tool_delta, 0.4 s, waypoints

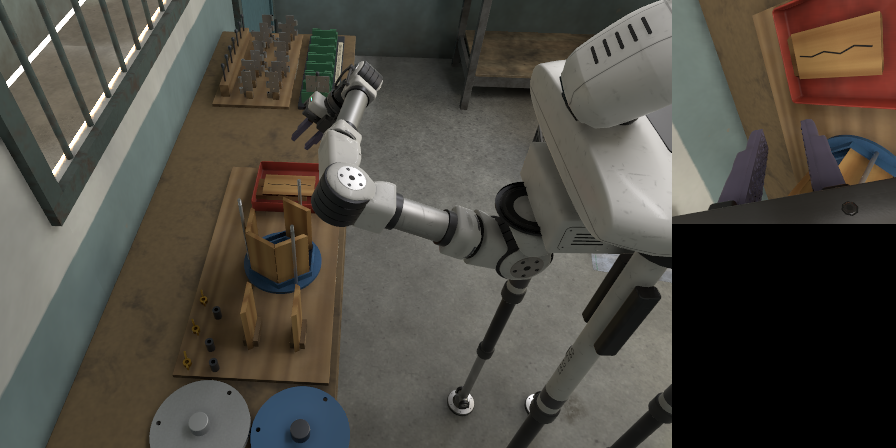R -75 787 1019, -64 77 4, 77 64 -4, 30. Camera 1829, 1 73 68, 100 -1 0

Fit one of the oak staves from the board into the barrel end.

R402438493477500500501
